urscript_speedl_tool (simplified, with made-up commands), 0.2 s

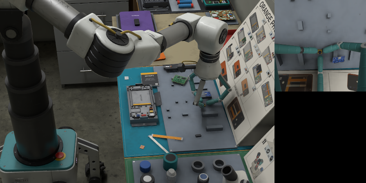R 211 974 1135, 0 100 0, 46 0 89, 16, tips 0 -14 167, 12 7 168, -12 7 167. Base. Camera 958, 0 62 78, 100 0 0

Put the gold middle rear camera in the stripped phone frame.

speedl(in_tool([0.000, 0.001, 0.005, 0.00, 0.00, 0.00]), a=5)
rq_move(232)
set_thumb([0.000, 0.000, 0.000])
set_index([0.000, 0.000, 0.000])
set_middle([0.000, 0.000, 0.000])
set_base([0.000, 0.000, 0.00])
